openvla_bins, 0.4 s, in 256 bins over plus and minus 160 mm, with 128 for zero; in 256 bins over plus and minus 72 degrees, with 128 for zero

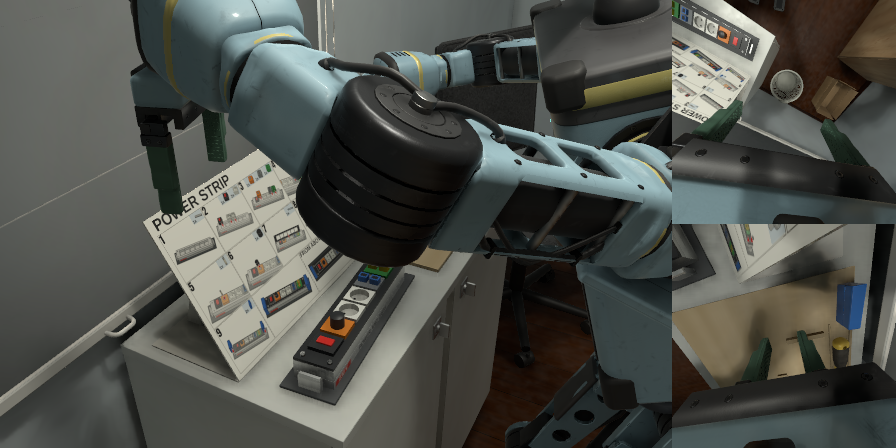R 30 -85 1391, 3 86 51, -87 -23 43, 37. L -147 -52 672, 2 86 51, -21 50 -84, 110. Base. Camera 753, -2 -86 -51

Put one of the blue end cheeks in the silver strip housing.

113 124 136 130 104 113 119 128 128 128 128 128 128 254 128 128 128
